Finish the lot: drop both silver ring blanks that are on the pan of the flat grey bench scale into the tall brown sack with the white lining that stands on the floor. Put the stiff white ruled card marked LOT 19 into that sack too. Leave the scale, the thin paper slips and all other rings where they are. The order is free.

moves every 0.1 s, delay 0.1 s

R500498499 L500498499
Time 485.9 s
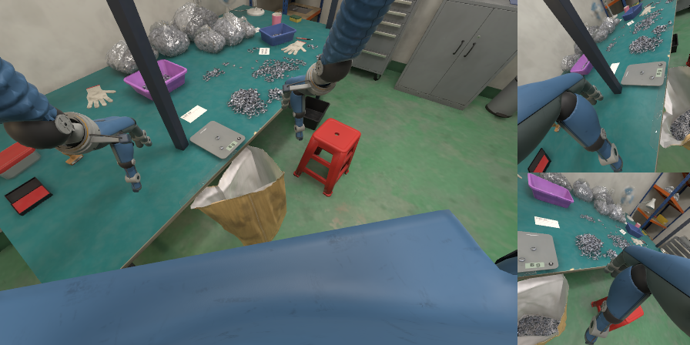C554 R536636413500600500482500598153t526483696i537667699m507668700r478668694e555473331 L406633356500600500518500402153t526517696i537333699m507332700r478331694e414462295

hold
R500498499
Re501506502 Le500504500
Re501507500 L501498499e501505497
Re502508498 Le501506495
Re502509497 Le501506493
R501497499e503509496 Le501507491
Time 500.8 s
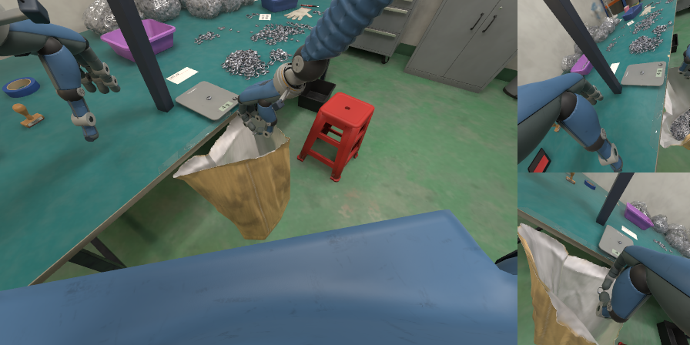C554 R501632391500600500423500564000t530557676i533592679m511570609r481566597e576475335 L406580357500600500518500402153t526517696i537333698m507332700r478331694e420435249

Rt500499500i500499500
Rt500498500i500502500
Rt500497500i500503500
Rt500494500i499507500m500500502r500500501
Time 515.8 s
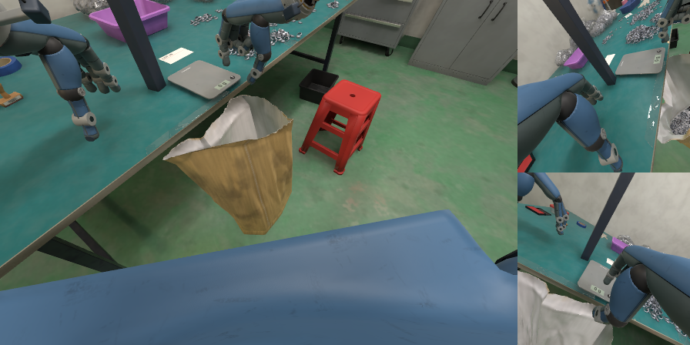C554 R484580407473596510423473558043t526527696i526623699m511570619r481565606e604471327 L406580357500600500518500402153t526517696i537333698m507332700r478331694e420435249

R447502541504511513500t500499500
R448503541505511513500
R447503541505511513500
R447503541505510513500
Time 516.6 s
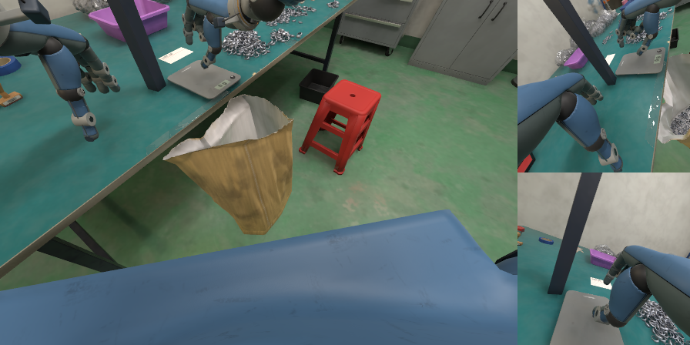C554 R447582436452585523449452571043t526527697i526623699m511570619r481565606e574488343 L406580357500600500518500402153t526517696i537333698m507332700r478331694e421435249

R448504540505511513500
R447504540505511513500
R447504540505511513500
R448504539506511512500
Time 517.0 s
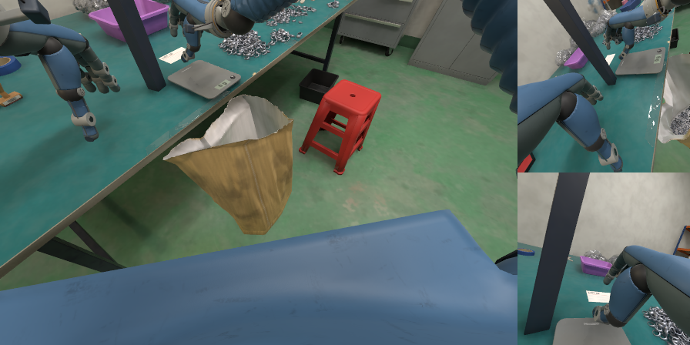C554 R429583451445577531464444574043t526527697i526623699m511570619r481565606e557501347 L406580357500600500518500402153t526517696i537333698m507332700r478331694e421435248

R452503536506511512500
R460502530505510510500
R469501522504508508500
R482500513
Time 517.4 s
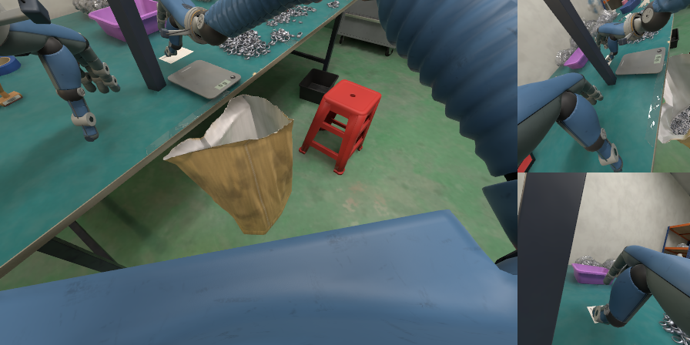C554 R415584463440570539477438575043t526527697i526623699m511570619r481565606e541515348 L407580356500600500518500402153t526517696i537333698m507332700r478331694e421434248

R492500505503503503500
hold
hold
R500499498501501501500
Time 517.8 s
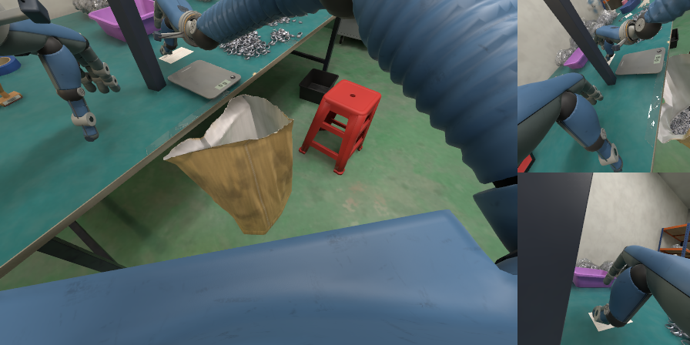C554 R412584464440568542481436574043t526527697i526623699m511570619r481565606e538518348 L407580356500600500518500402153t526517696i537333698m507332700r478331694e421434248

hold
hold
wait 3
R503497500
hold
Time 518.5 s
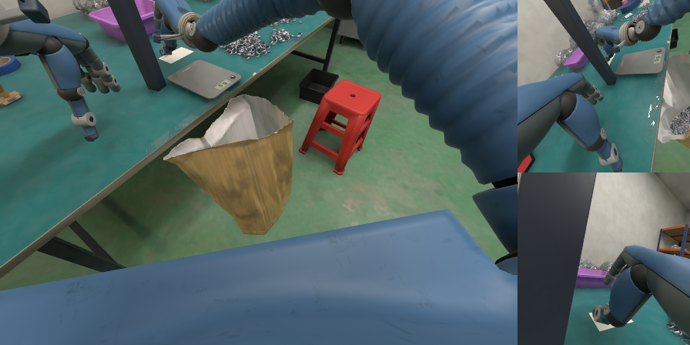C554 R412584464440567543481436574043t526527697i526623699m511570619r481565606e537518348 L407580356500600500518500402153t526517696i537333698m507332700r478331694e421434248

R503497500
hold
hold
R500510500
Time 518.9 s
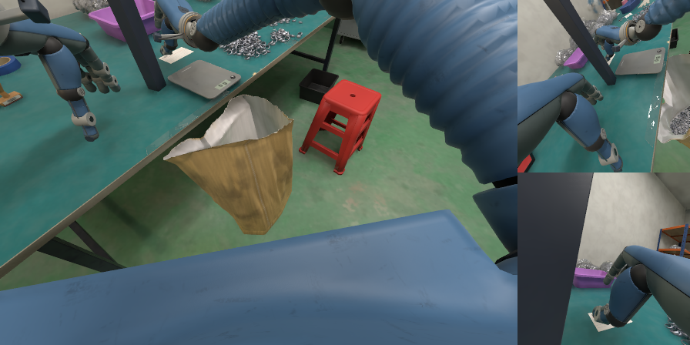C554 R413584465440567543481436574043t526527697i526623699m511570619r481565606e538518348 L407580357500600500518500402153t526517696i537333698m507332700r478331694e421434248

R500521500
R499529500
R500526500
R502518501
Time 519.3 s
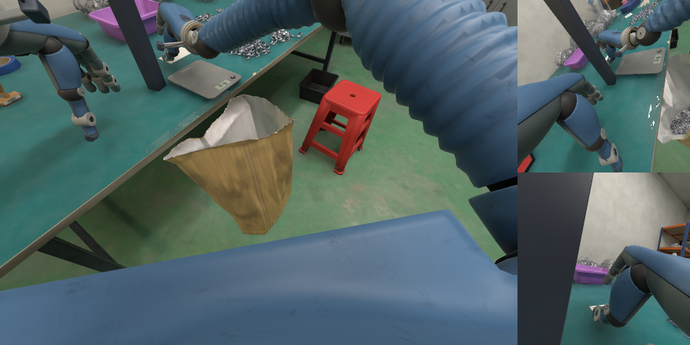C554 R412592465440567543481436574043t526527697i526623699m511570619r481565606e537525348 L407580357500600500518500402153t526517696i537333698m507332700r478331694e421434248

R505510503
R507505505t499499500
R508504507
R510503507t497497500
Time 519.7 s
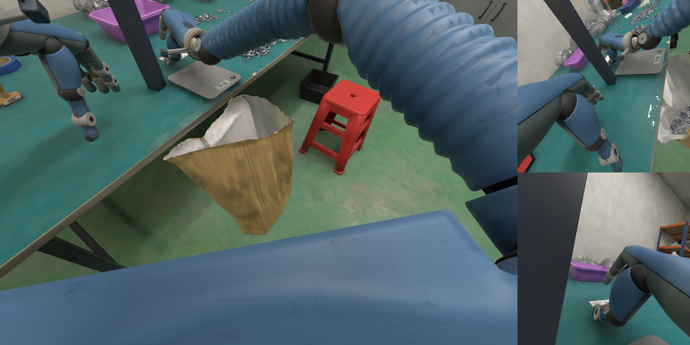C554 R413594467439567543482436574039t529531696i526623699m511570619r481565606e537528349 L407580357500600500518500402153t526517696i537333698m507332700r478331694e421435249

R512502506500502500500t496495500
R516501505500503500500
R519501504500504500500t495492501
R523501507500504499500t495492501
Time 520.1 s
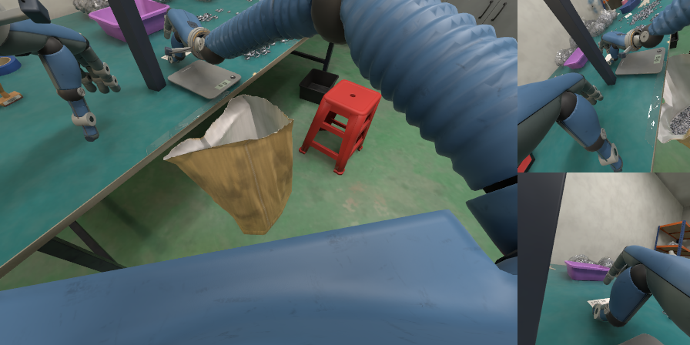C554 R418594469440567544484436575039t529531696i526623699m511570619r481565606e539527350 L407580357500600500518500402153t526517696i537333698m507332700r478331694e421435249

R524502509500504499500t495492501
R524502511500504499500t495492500
R524503513500504499500
R523503515500504499500t494492500
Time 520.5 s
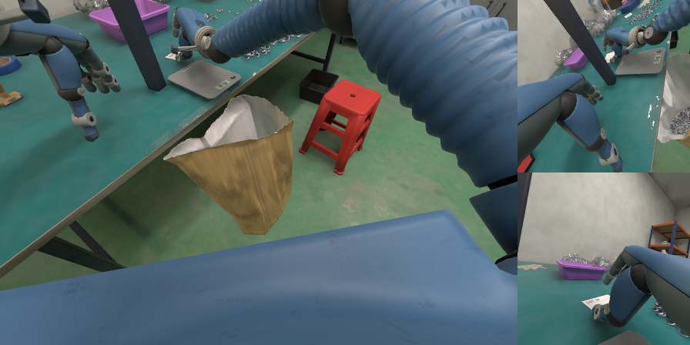C554 R425594473442567547488436576040t528530696i526623699m511570619r481565606e542525351 L407580357500600500518500402153t526517696i537333698m507332700r478331694e421435249

R521503515500504498500t494493500
R520502516500505498500t494494500
R519500516500505498500
R514492512
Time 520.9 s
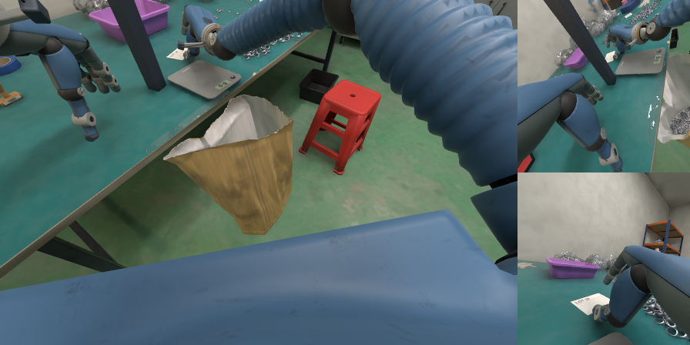C554 R432594479445568549491437577041t527529695i526623699m511570619r481565606e542525351 L407580357500600500518500402153t526517696i537333698m507332700r478331694e421435249

R507483506502502498500t495495500
R501480501506501495500
R497482499510501491500t501500501
R495487499513500488500t503502501e481504494
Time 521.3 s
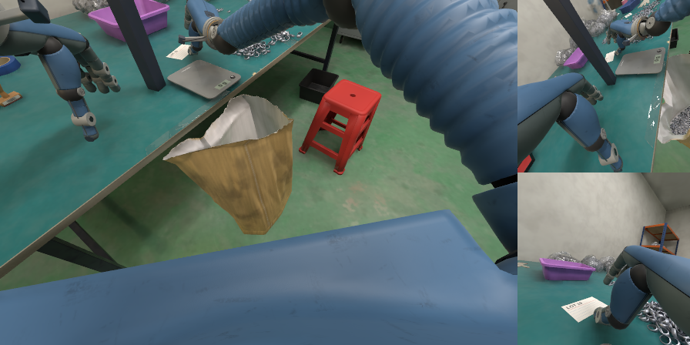C554 R433589481449568553489434574045t523525696i526623699m511570619r481565606e540521349 L407580356500600500518500402153t526517696i537333698m507332700r478331694e421434248

R495492500515500487500t504502501e478510495
R495494500515500486500e480512495
R495494500514501487500
R495494499512501489500
